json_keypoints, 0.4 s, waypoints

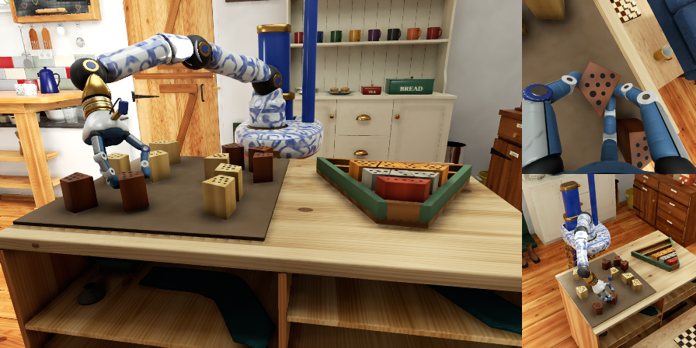R 730 -206 73, 41 42 -81, 58 -80 -12, 36, tips 0 -51 147, 11 8 147, -10 8 148. Base. Camera 1318 192 285, -94 -16 -30, -17 99 -2
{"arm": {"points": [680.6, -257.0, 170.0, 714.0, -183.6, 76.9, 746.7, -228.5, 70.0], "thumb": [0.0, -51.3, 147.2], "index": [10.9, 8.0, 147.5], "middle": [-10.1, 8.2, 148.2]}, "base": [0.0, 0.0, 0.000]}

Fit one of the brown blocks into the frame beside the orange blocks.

{"arm": {"points": [656.6, -196.8, 242.9, 658.0, -119.2, 149.1, 694.5, -136.9, 144.0], "thumb": [0.0, -32.8, 145.3], "index": [10.3, -1.7, 145.1], "middle": [-9.4, -2.8, 145.6]}, "base": [0.0, -0.2, 0.000]}
